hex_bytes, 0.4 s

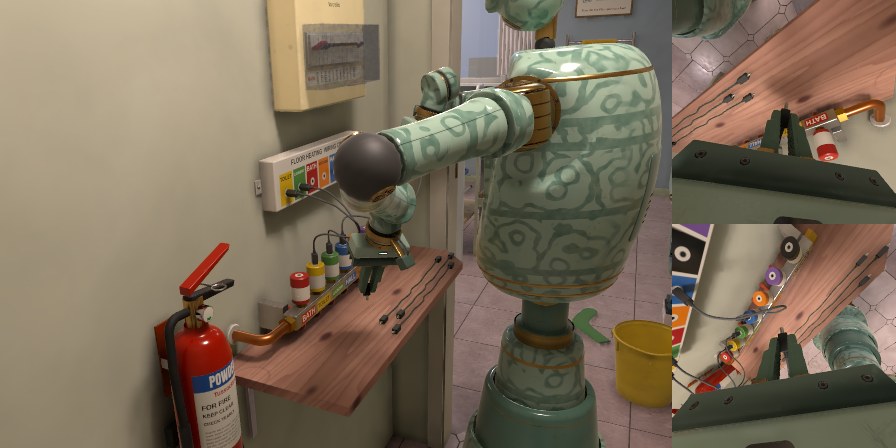R 168 303 1347, -33 94 5, 88 29 39, 12. L 45 477 1063, -22 93 30, -95 -13 -29, 12. Base. Camera 615, -1 31 95, 100 4 0

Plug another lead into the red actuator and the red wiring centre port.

5D5322773B7081B572FED7109656938203EB596FFF800800800
